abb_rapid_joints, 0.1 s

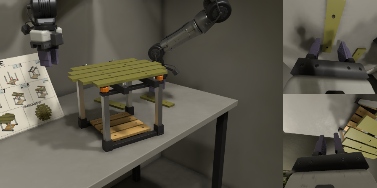R joints 58 8 -86 69 60 -78 -45, 531 10 1061, 1 0 -100, -95 -30 -1, 24. L joints -35 1 -49 77 -31 -56 -31, -49 -14 812, 0 1 -100, 100 -5 0, 52. Torso joints 652. Base. Camera 1087 901 1317, -70 -63 -35, -66 75 -1
T_ROB_R: MoveAbsJ [58.1,8.3,-85.8,69.0,60.1,-78.2,-44.7], vmax, fine, tool0;
T_ROB_R: g_MoveTo 24.4;
T_ROB_L: MoveAbsJ [-34.6,1.0,-48.9,77.0,-30.8,-56.2,-30.6], vmax, fine, tool0;
T_ROB_L: g_MoveTo 52.2;
Set_torso [651.9];
Set_base [0.0,0.0,0.0];

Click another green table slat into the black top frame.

T_ROB_L: MoveAbsJ [-33.8,0.6,-48.8,74.6,-30.7,-54.7,-30.1], vmax, fine, tool0;
Set_base [-0.1,0.0,0.0];
